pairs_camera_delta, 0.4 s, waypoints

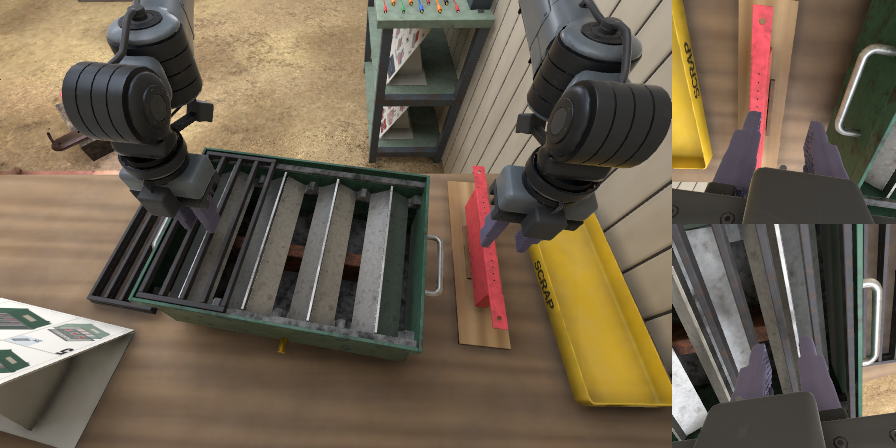R -200 -7 499, 2 51 86, -98 -14 10, 26. L 238 19 477, 1 51 86, -98 -14 10, 38. Base. Camera 640, -1 -51 -86

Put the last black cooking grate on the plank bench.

R: position x=+4 y=-4 z=+35 rotation rx=-0.3 ry=-0.5 rz=-0.3 | L: position x=+0 y=+0 z=+0 rotation rx=-0.3 ry=-0.2 rz=-0.1 | base forward=+0 left=+0 turn_left=+0.0
